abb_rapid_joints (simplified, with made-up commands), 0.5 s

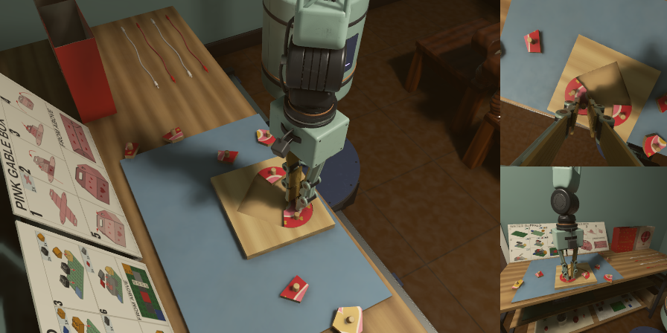R joints 37 42 130 0 8 42, 497 -348 53, 1 0 -100, -98 -19 0, 20. Torso joints 152. Base. Camera 966 -705 827, -58 30 -76, 46 89 0
MoveAbsJ [36.7,42.3,129.8,0.2,7.5,41.9], v10, fine, tool0;
g_MoveTo 20.3;
Set_torso [152.1];
Set_base [0.0,0.0,0.0];

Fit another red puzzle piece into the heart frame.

MoveAbsJ [37.3,38.3,133.0,-0.1,8.3,48.1], v100, fine, tool0;
g_MoveTo 31.4;
